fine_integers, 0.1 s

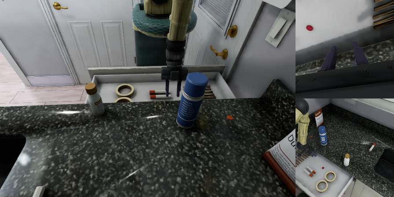R 423 28 928, 38 -2 -93, 13 99 3, 38. Camera 930 -132 1411, -71 6 -70, 8 100 1
42305,2769,92786,1880,27491,69,3804

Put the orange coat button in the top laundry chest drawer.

43976,7326,95731,546,27048,354,3804
